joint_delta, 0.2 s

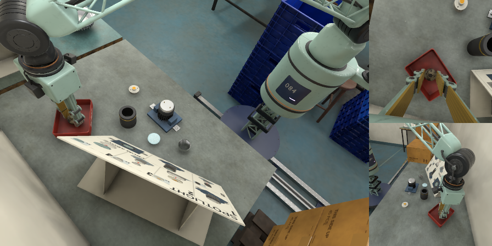R joints 29 70 48 0 62 -38, 960 -511 33, -1 0 -100, -16 99 0, 40. Torso joints 167. Base. Camera 1058 -59 678, -49 -23 -84, -66 73 19

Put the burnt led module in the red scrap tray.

R500500506500491500491 B500500500
